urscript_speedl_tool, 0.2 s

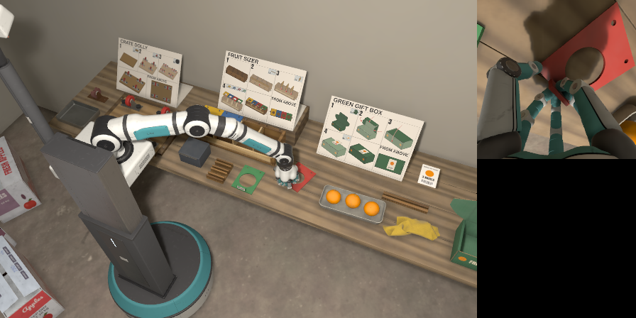R 125 1630 1141, 10 99 10, 71 0 -70, 39, tips 0 -49 147, 10 -2 147, 11 13 149, -10 13 148, -10 -2 147. Base. Camera 1653, -5 78 62, 100 7 0

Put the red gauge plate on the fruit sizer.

speedl(in_tool([0.000, 0.000, 0.000, 0.00, 0.00, 0.00]), a=5)
rq_move(220)
set_thumb([0.000, 0.000, 0.000])
set_index([0.000, 0.000, 0.000])
set_middle([-0.008, -0.008, -0.004])
set_ring([0.012, -0.007, -0.004])
set_little([0.000, 0.000, 0.000])
set_base([0.000, 0.000, 0.00])
